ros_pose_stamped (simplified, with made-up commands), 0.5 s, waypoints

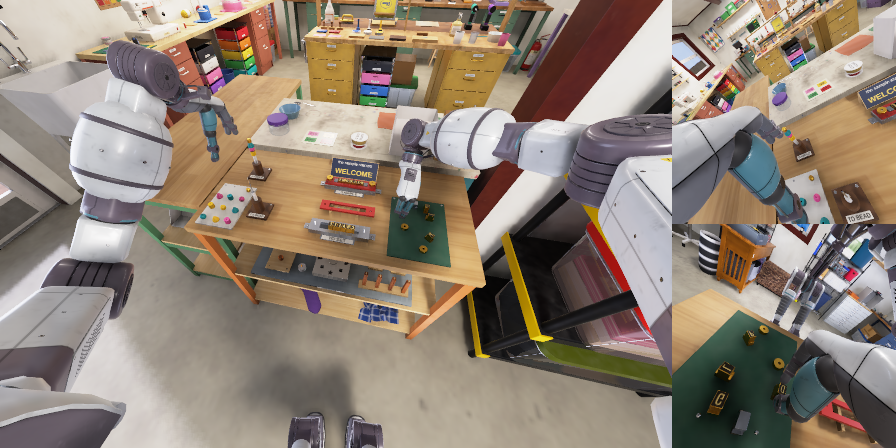R 715 -202 879, -1 0 -100, -96 29 0, 10, tips 21 37 153, 23 79 155, 9 54 93. L 763 381 1098, 0 0 -100, -100 0 0, 119, tips 21 13 152, 30 -130 154, 6 -130 154. Base. Camera 168 4 1477, 62 4 -79, 6 -100 0
right_pose: {position: {x: 0.7154, y: -0.2022, z: 0.8794}, orientation: {x: 0.594, y: -0.804, z: -0.001, w: 0.002}}
right_gripper: {position: 0.0096}
right_thumb: {thumb_x: 0.0213, thumb_y: 0.0368, thumb_z: 0.1527}
right_index: {index_x: 0.0235, index_y: 0.0794, index_z: 0.1549}
right_middle: {middle_x: 0.0087, middle_y: 0.0543, middle_z: 0.0926}
left_pose: {position: {x: 0.7630, y: 0.3812, z: 1.0981}, orientation: {x: 0.707, y: -0.707, z: 0.000, w: 0.000}}
left_gripper: {position: 0.1190}
left_thumb: {thumb_x: 0.0214, thumb_y: 0.0135, thumb_z: 0.1519}
left_index: {index_x: 0.0299, index_y: -0.1296, index_z: 0.1536}
left_middle: {middle_x: 0.0058, middle_y: -0.1301, middle_z: 0.1545}
base: {forward: 0.0000, left: 0.0000, turn_left: 0.000}

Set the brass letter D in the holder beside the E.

right_pose: {position: {x: 0.7154, y: -0.2022, z: 0.8789}, orientation: {x: 0.594, y: -0.804, z: -0.001, w: 0.002}}
right_gripper: {position: 0.0032}
right_thumb: {thumb_x: 0.0218, thumb_y: 0.0414, thumb_z: 0.1524}
right_index: {index_x: 0.0241, index_y: 0.0712, index_z: 0.1537}
right_middle: {middle_x: 0.0086, middle_y: 0.0543, middle_z: 0.0917}
left_pose: {position: {x: 0.7633, y: 0.3810, z: 1.0983}, orientation: {x: 0.707, y: -0.707, z: 0.000, w: 0.000}}
base: {forward: 0.0001, left: 0.0003, turn_left: 0.000}
